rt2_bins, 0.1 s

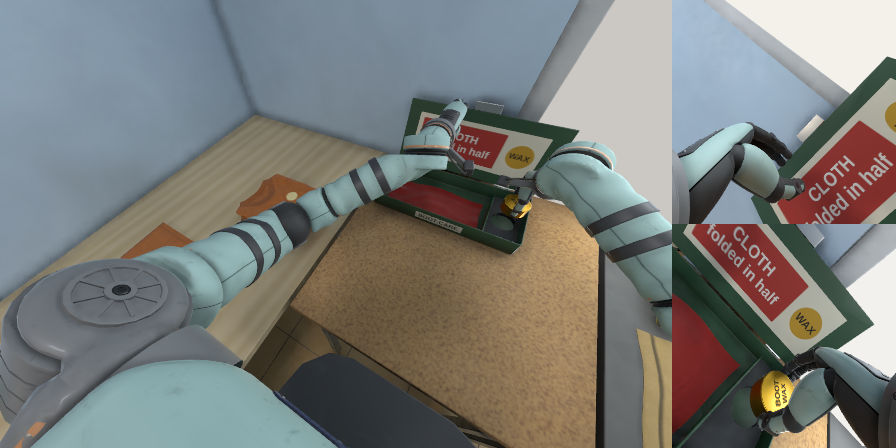R 666 -98 87, 0 0 -100, 100 -2 0, 49, tips 13 8 105, 18 69 105, 3 69 105. L 719 92 208, 72 -2 -70, -70 1 -72, 28, tips 13 -19 105, 17 -60 106, 4 -60 105. Base. Camera 146 42 547, 48 36 -80, 51 -86 -8

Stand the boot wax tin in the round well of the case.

0 128 128 127 128 128 128 148 128 128 128 128 128 128 128 128 128 128 128 128 128 128 128 167 128 128 128 128 128 128 128 128 128 128 128 128
